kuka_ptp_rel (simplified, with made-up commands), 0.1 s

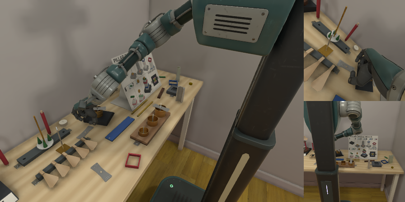R joints 54 8 -106 81 15 -65 95, 477 123 51, 0 0 -100, 99 13 0, 20, tips 17 23 107, 17 71 108, 7 43 74, -10 41 66, -21 39 59. Torso joints 784. Base. Camera 0 478 530, 38 -75 -55, -87 -48 5

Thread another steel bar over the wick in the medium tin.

PTP_REL {A1 -0.55, A2 -0.57, A3 -0.20, A4 -1.81, A5 -0.36, A6 1.36, A7 -0.57}
GRIP(19.2)
